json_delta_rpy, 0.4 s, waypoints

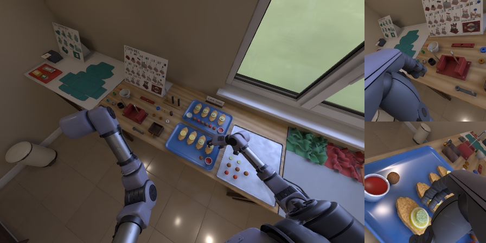R 357 -346 71, 0 0 -100, 61 79 0, 54, tips 15 12 124, 24 81 126, 5 82 126, -11 40 66, -27 37 59. L 608 166 390, 0 0 -100, -100 0 0, 96, tips 15 12 123, 26 -105 124, 5 -106 125, -16 -106 122, -40 -102 103. Base. Camera 219 -28 913, 44 -20 -88, -42 -91 0

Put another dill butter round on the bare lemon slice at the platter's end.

{"right": {"position": {"x": -115.4, "y": -83.3, "z": -16.9}, "rotation": {"roll": 0.2, "pitch": 0.1, "yaw": 0.0}, "thumb": {"thumb_x": 0.0, "thumb_y": 1.1, "thumb_z": 0.0}, "index": {"index_x": 0.1, "index_y": -0.9, "index_z": 0.0}, "middle": {"middle_x": 0.0, "middle_y": -1.0, "middle_z": 0.0}, "ring": {"ring_x": -0.1, "ring_y": -0.1, "ring_z": -0.2}, "little": {"little_x": -0.3, "little_y": -0.1, "little_z": 0.1}}, "left": {"position": {"x": 0.1, "y": 0.0, "z": 0.0}, "rotation": {"roll": 0.1, "pitch": -0.1, "yaw": 0.0}}}
